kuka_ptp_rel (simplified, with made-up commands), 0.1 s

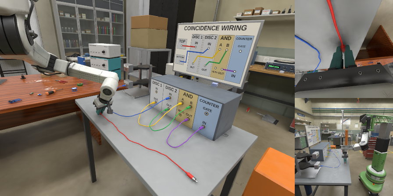R joints -59 71 111 111 -42 -103 -136, 707 119 23, 11 53 -84, -98 20 0, 11. Torso joints 511. Base. Camera 186 -531 457, 79 48 -39, 54 -84 5

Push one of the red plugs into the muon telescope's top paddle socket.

PTP_REL {A1 0.06, A2 1.76, A3 -0.90, A4 1.12, A5 -0.62, A6 0.85, A7 3.01}
GRIP(0.3)
